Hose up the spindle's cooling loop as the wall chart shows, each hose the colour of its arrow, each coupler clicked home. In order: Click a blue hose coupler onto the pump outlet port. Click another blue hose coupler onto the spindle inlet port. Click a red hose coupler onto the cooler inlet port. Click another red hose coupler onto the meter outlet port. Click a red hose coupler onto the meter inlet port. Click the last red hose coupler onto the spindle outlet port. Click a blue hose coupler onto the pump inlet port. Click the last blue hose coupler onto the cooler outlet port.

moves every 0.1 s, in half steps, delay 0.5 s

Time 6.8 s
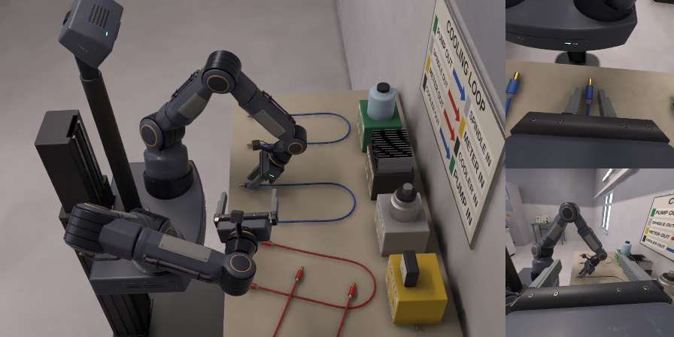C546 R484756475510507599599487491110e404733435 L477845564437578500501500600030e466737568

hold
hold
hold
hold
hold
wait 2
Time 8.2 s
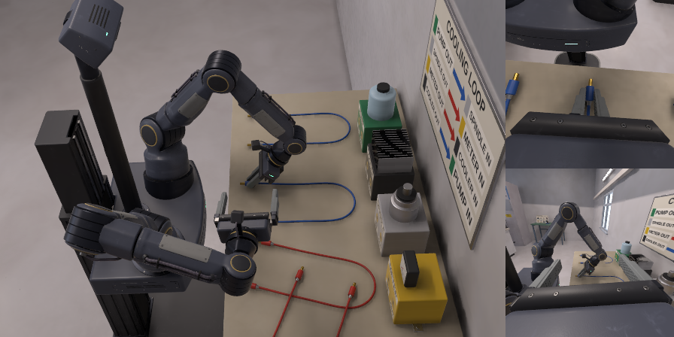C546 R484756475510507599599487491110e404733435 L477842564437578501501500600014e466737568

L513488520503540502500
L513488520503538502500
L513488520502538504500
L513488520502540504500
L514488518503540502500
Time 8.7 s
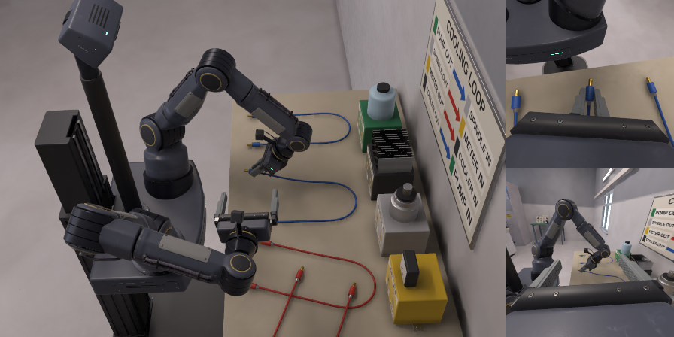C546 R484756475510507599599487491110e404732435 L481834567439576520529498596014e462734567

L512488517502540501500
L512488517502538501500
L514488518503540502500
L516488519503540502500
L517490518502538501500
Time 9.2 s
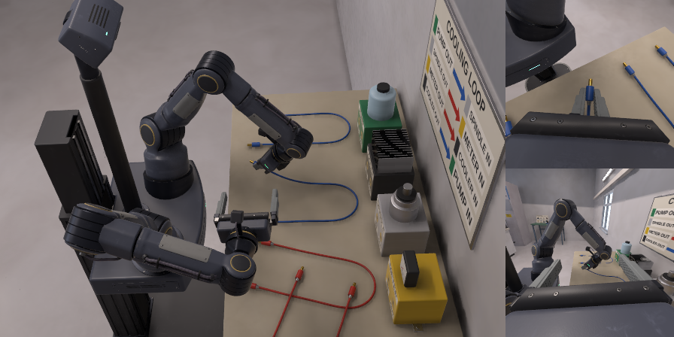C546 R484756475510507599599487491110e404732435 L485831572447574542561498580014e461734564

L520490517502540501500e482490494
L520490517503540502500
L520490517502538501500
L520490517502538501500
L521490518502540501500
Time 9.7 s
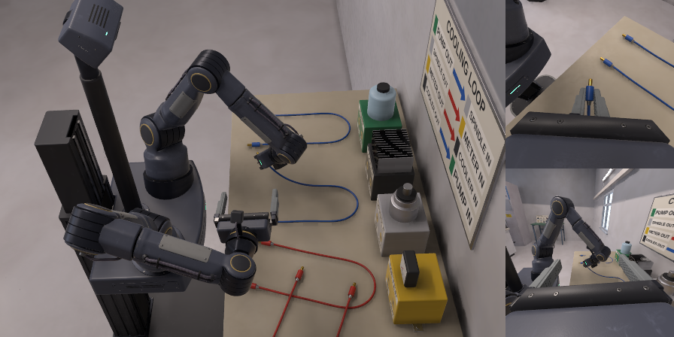C546 R484756475510507599599487491110e404732435 L489828576464572559585498553014e458732563

L522492517503540500500
L525494516503540500500
L526494515502540501500
L528494516500540500500
L527494518500540500500
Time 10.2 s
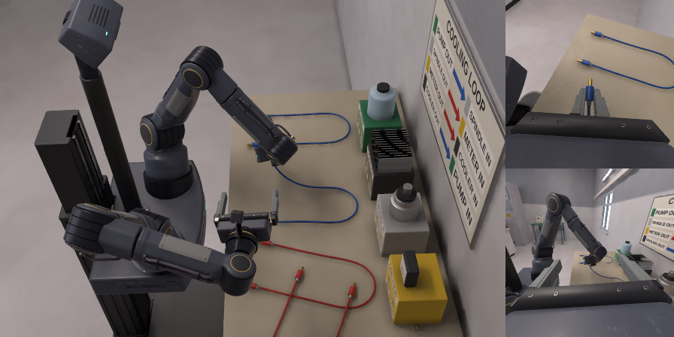C546 R484756475510507599599487491110e404732435 L495826580485570569598499521014e453730563

L528494516500540500500
L528496516500540500500
L531496516501540498500
L531496516501538498500
L531496516500540500500
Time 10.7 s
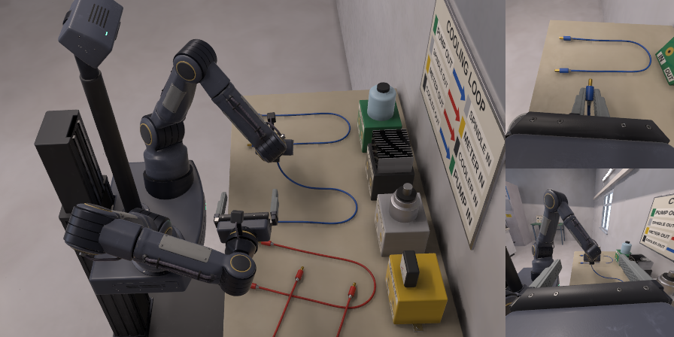C546 R484756475510507599599487491110e404732435 L502825584511569571599499486014e449726567

L531498516500540500500
L532498517500540500500
L534498515500540500500
L534500515498538499500
L535502516497540500500
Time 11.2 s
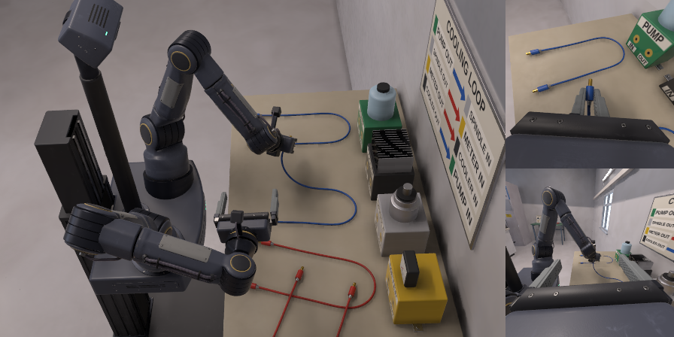C546 R484756475510507599599487491110e404732435 L510824588535569564588500452014e445723573

L537502518499540502500
L540502517499540502500
L541504516499538502500
L546508519499540502500
L552512521498540503500
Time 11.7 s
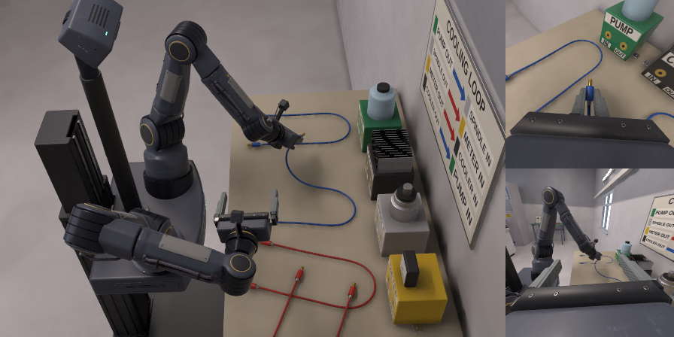C546 R484756475510507599599487491110e404732435 L519824592554569548566500425014e443722582

L560518527498540506500
L564522528498538509500
L568526529498536509500
L572524527497532508500
L569520522498524506500
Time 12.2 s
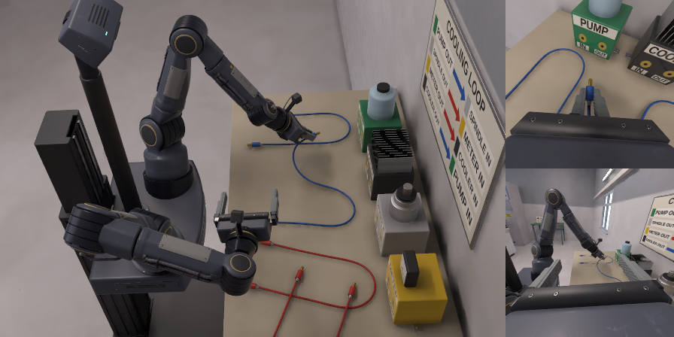C546 R484756475510507599599487491110e404732435 L531826596566571525535501406014e444722590

L565518514499516504500
L558512506499508502500
L549508502
L527504500
L510500500
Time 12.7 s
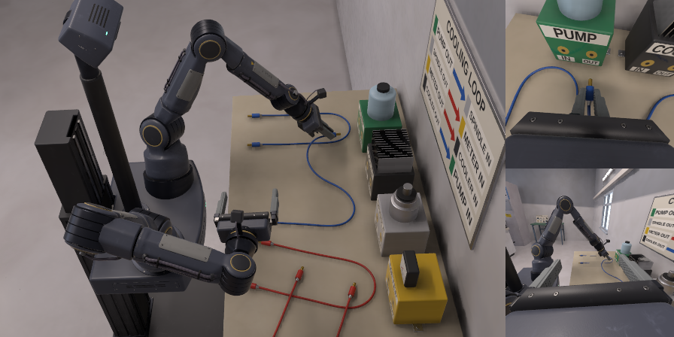C546 R484756475510507599599487491110e404732435 L548832603565576503505500400014e456729593

hold
hold
L506498502503502500500
L516498502504504501500
L519500502
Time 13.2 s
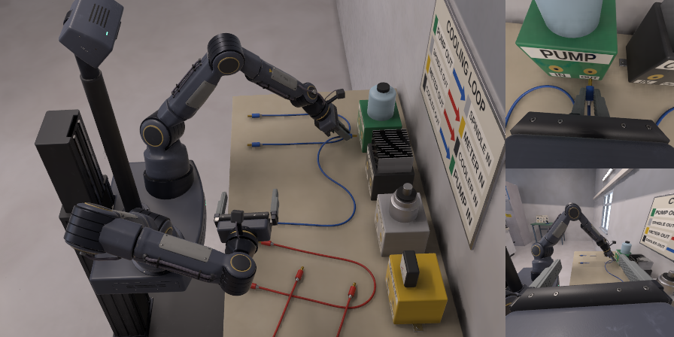C546 R484756475510507599599487491110e404732435 L560835604563577500500500400014e468736587

L519500502
L516498502
L516498502
L514498501
L517498500
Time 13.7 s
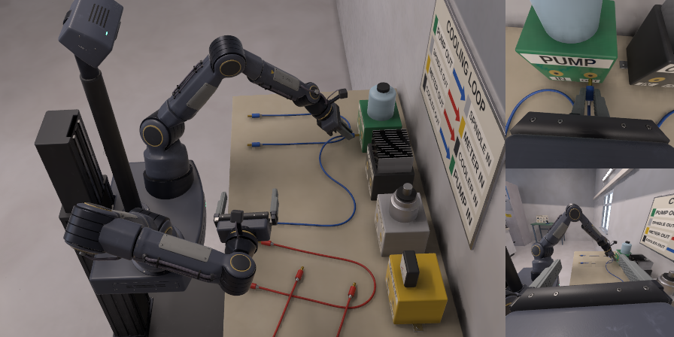C546 R484756475510507599599487491110e404732435 L562835604563578500498502400014e469737586

L517498500
L517498500
L519498502
L522498501
L523498500
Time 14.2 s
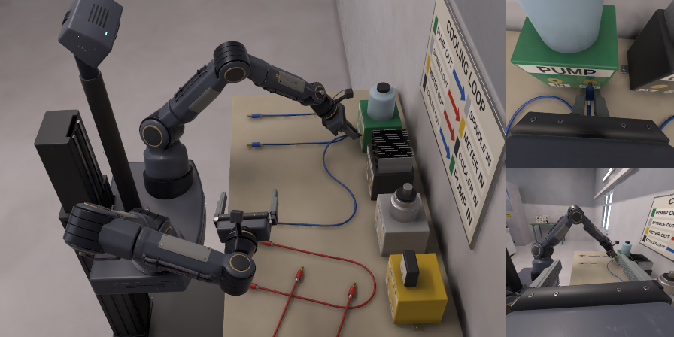C546 R484756475510507599599487491110e404732435 L566835604563578500498502400014e472740583

L519496502
L520498500
L519498502
L510498500
L502498501
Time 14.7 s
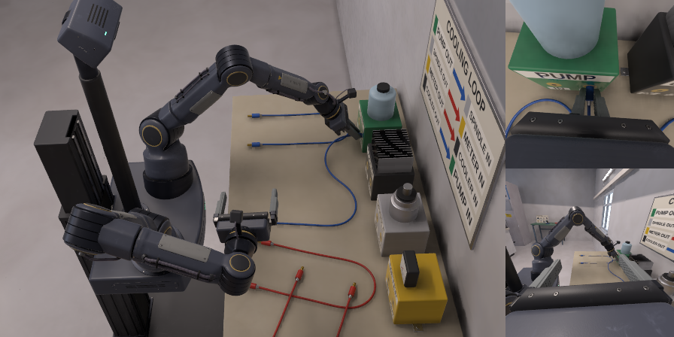C546 R483756475510507599599487491110e404732435 L568835604562579500498501400014e474742581

L497498500
L494496501
hold
hold
L496496499498500499518
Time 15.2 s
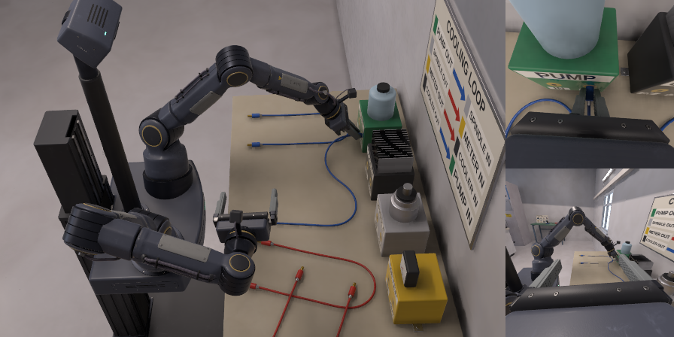C546 R484756475510507599599487491110e404732435 L568835604562578500498502400014e474742581

hold
hold
L496498502
R498500503500498500460 L496498502
R498510513496492499460 L479484502
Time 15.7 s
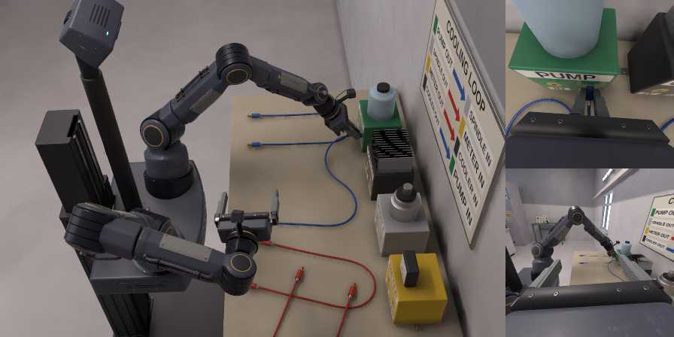C546 R484756475510507599599487491110e404732435 L568835604563578500498502400014e473741582

R495522524490484500460 L459466502
R492532534486474499500 L439454504500498500500
R493538540483470500460 L428452509500494500500
R495542544483468500460 L420454513498490499500
R494544541481468498460 L416456519498486499500
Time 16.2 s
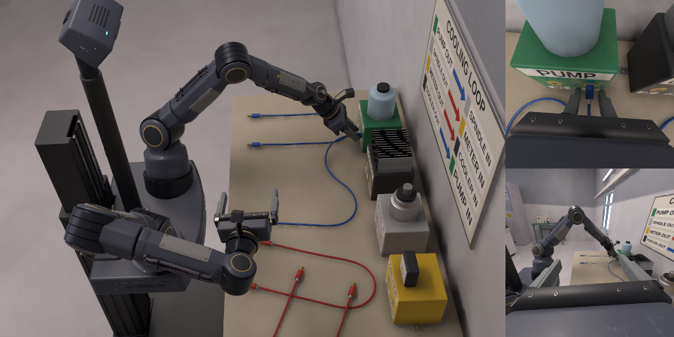C546 R484756476509507599599487492110e404733435 L567835604563578500498501400032e472741583

R494546541481468498500 L412460521498486499500
R493546540481468498500 L414462521498486499500
R494548541481468496500 L431472518500488500500
R496548539482468494500 L453480512500490500500
R496550539483468492500 L475490506
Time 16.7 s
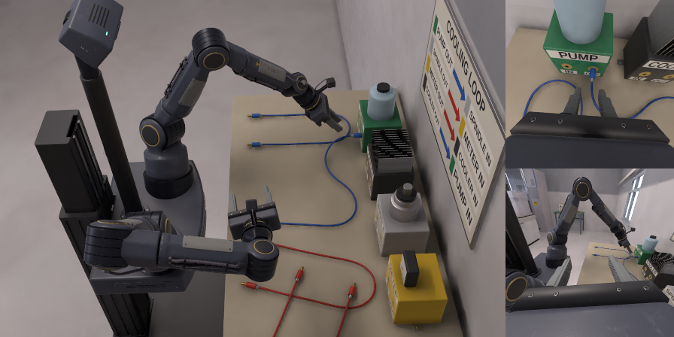C546 R483766485485519597598487518065e413737428 L550824606564577502503501400032e458729584

R496552539483468492500e571532499
R497552538484468491500 L498498503
R498552536484468491500
R495554536483466490500
R497556538484468488500
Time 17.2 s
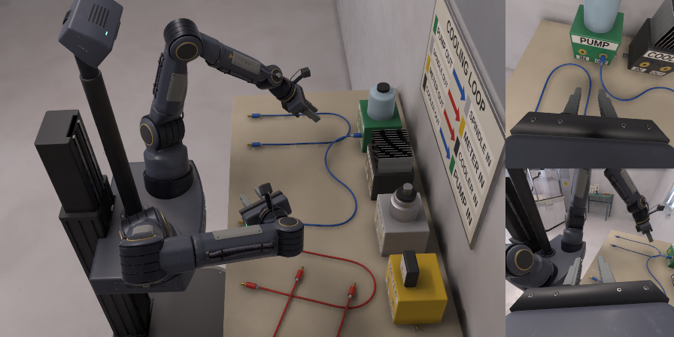C546 R482778495459535584587489548030e430745423 L533816610564576509513500401032e441721583

R498558536487468488500
R499558534487468488500e572530531
R501558536487468488500
R501558536488468486500
R501562536488466486500
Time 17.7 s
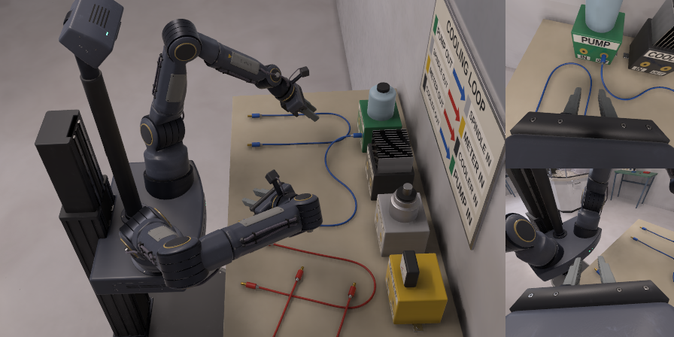C546 R481792504440549562568492573030e449752426 L533816610564576509514500401032e440721583

R501562536489468484500
R502562537490468483500e554528551
R504564535490468483500
R505562534492468484500
R503558532494470485500
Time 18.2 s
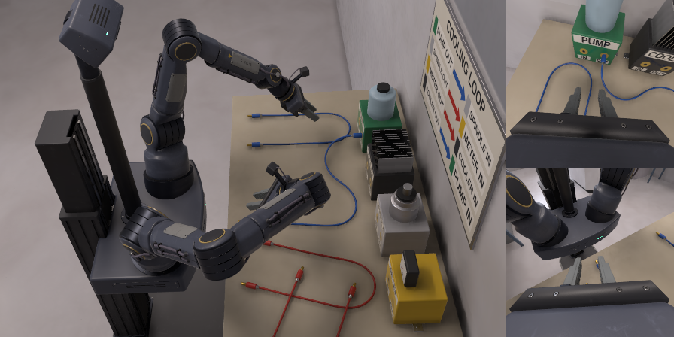C546 R482808513431562537543495590030e467759435 L533816610564576509514500401032e440720583

R501548526495476486500
R501534518497484490500
R500516507498492496500
hold
hold
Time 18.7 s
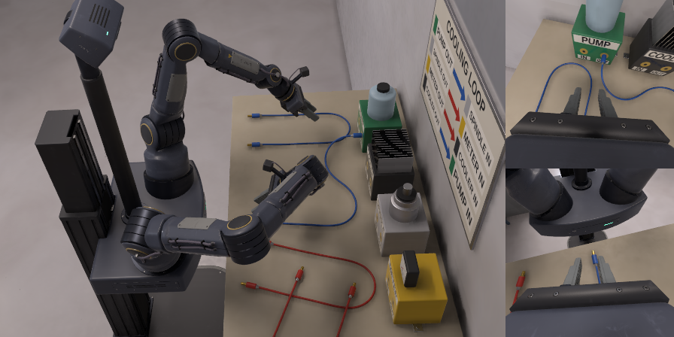C546 R483825522433573511515498599030e481765449 L533816610564576509514500401032e440721583

hold
hold
hold
R497498500 L497498498
hold
hold
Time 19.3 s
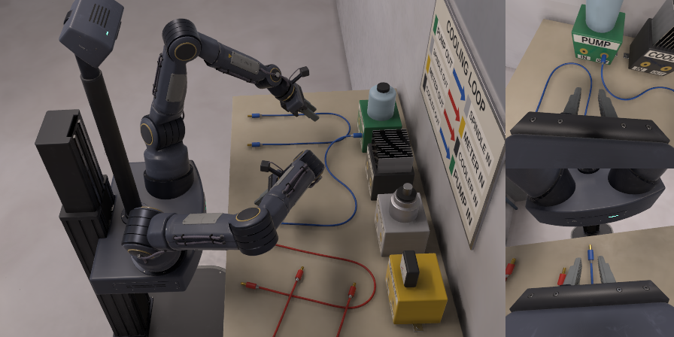C546 R483831526436577503504500600030e485767456 L533816610564576509514500401032e440721583

L498498499
hold
R496502499
R484522501
R473544502501502498500e506522492
R468552503e507526490
R473548502e508524496
R479542502e508522499
R482538501
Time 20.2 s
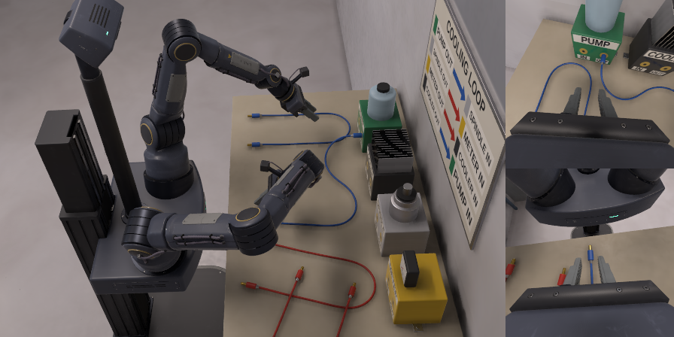C546 R483831526436577503505500600030e485767456 L533816610564576509514500401032e440721582

R490522500
R496508499
hold
R497498500500500500470
hold
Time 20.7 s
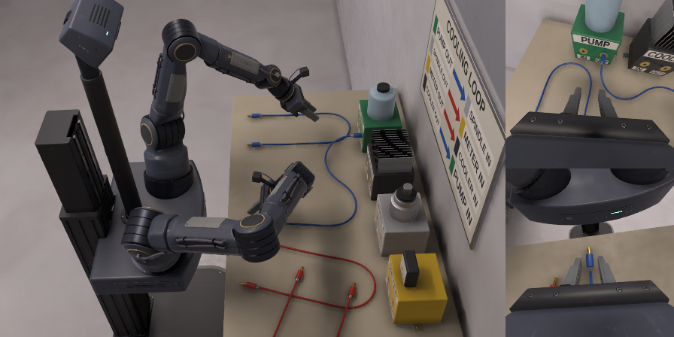C546 R477843526436577504505500600030e487773455 L533816610564576509514500401032e440721582

hold
hold
hold
hold
hold
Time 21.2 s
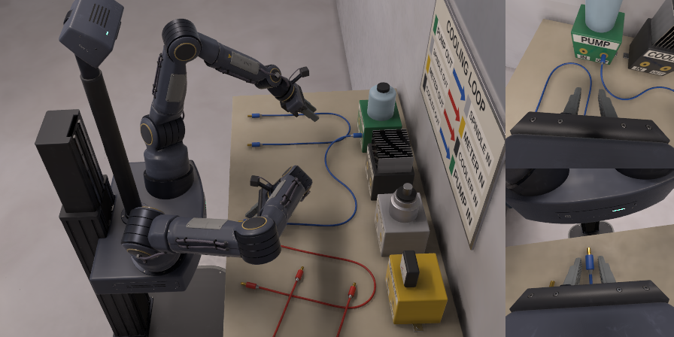C546 R476846526436577504505500600030e487774455 L533816610564576509514500401032e440720582

hold
R506470499
R511444498500496497500
R518440496502484494500
R518456493504472491500
R522472491505466486500e501490516
R519482492506464485500e502494514
R519486492506464485500e502494514
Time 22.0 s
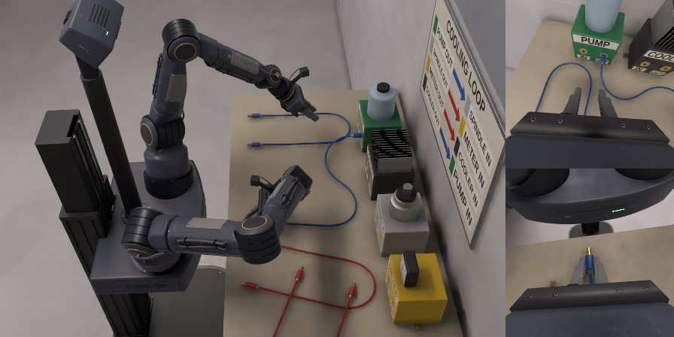C546 R476844526436577504505500600014e487773455 L533816610564576509514500401032e440721582

R519486492505464486500
R519486492504464485500
R519486494505464486500
R520486493506464485500
R520488493505464486500
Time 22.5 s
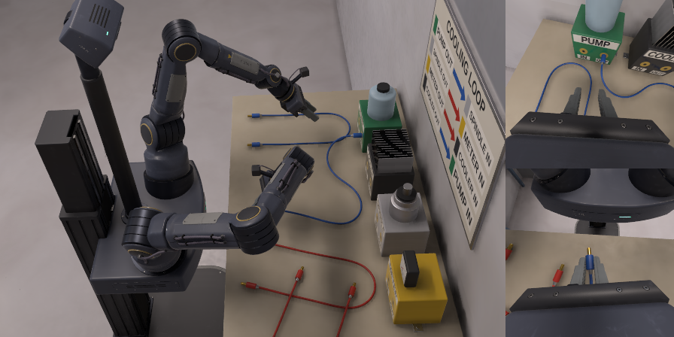C546 R481834525444583493482496598014e486768458 L533816610564576509514500401032e440721582

R520488493504462488500e501498506
R522488494504462491500e501498506
R524488495504462491500e494482508
R525488494504462491500e490474510
R525490494504462491500
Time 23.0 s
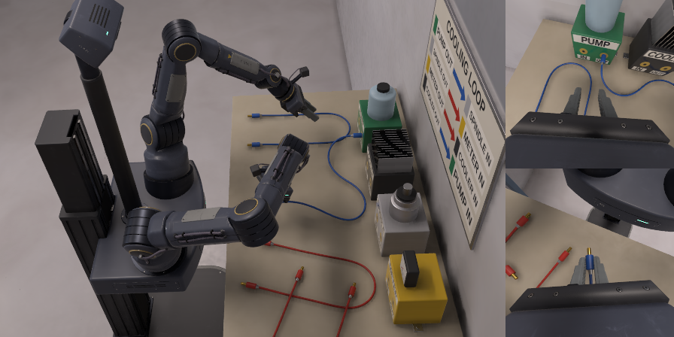C546 R487830523459589482452495587014e485764461 L533816610564576509514500401032e440721582

R525492494505462494500
R524494495504462495500
R525494494504462495500e490480507
R526494495502460494500
R526492495502462494500
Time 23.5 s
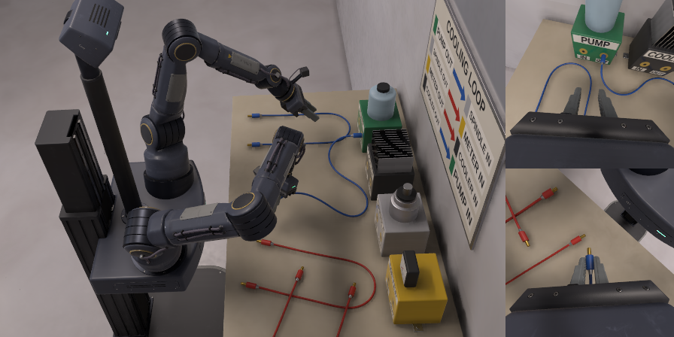C546 R493828521475593474425498566014e484761463 L533816610564576509514500401032e440720582

R526494495502462497500
R526496495501462498500
R528498496500462500500
R528498496500460500500
R528496496500460497500
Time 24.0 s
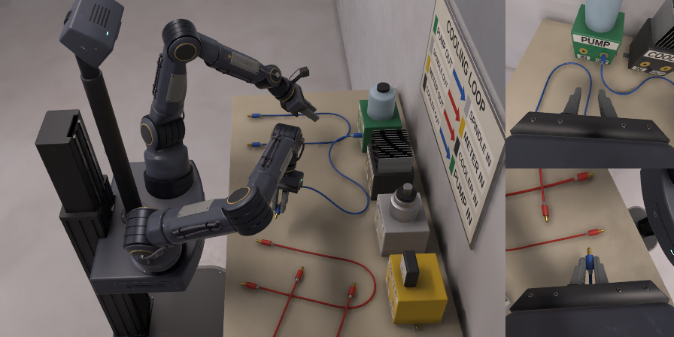C546 R500826520489595471407500536014e482757464 L533816610564576509514500401032e440721582

R529498494500460497500e505510494
R528498496500462497500e506512492
R529500494498462499500
R528500496498462496500
R531502496498462496500
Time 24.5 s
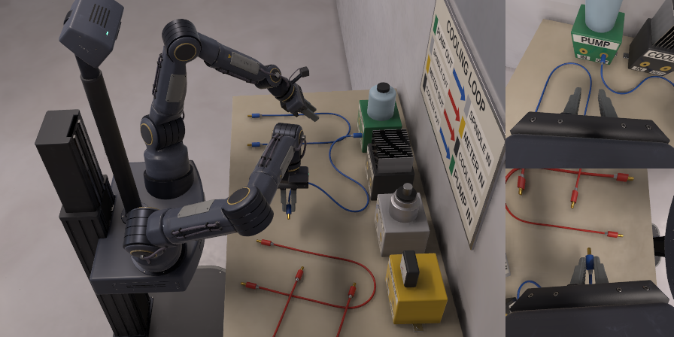C546 R508825519499595470400500502014e482758463 L533816610564576509514500401032e440721582

R531500496496462495500
R532502497496462495500
R532502497496462495500e502510491
R532504497495462494500e502512487
R532504497494462491500e500510487
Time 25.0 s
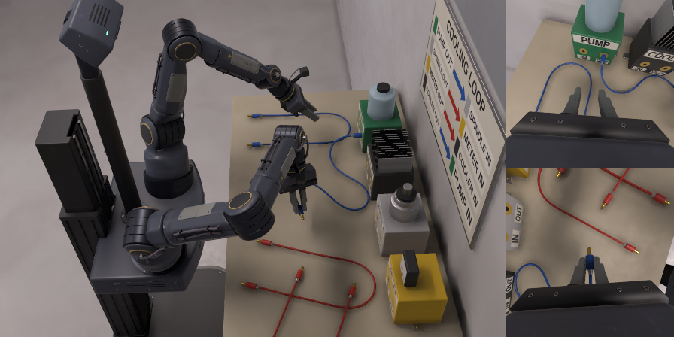C546 R516825518512595471405502468014e483760462 L533816610564576509514500401032e440720582

R534504498496462489500
R535506496494462491500
R535506496493464490500
R535508496494464488500
R537508498495464486500
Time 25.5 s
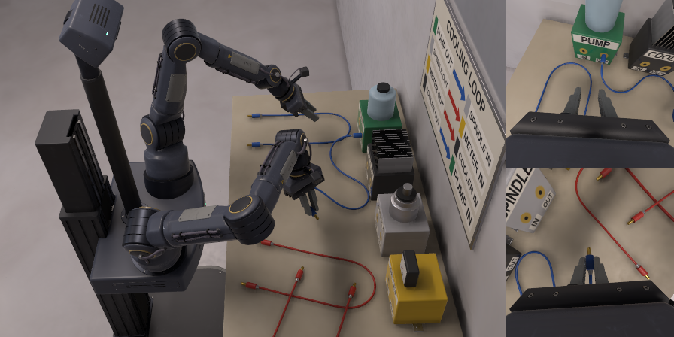C546 R525826517525593474422504437014e483761459 L533816610564576509514500401032e440720582

R537508498494462485500e500514480
R536510499494462485500e500516480
R536510499494464485500e498514479
R534508498492466487500e497514480
R534508501492466487500
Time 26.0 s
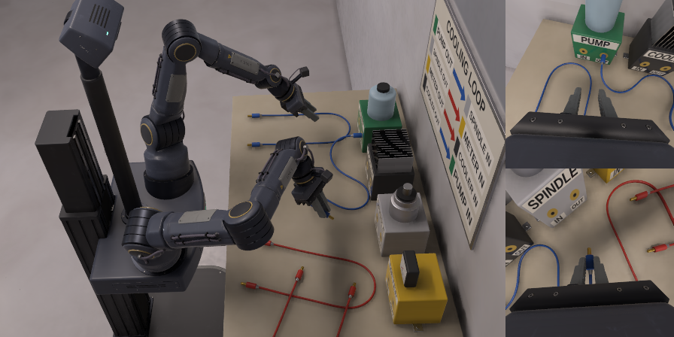C546 R534828517541589480447505415014e482762456 L533816610564576509514500401032e439721582

R536508499494466488500
R546510499496472489500
R553510500497482490500
R554510501499490494500e515528504
R547508500
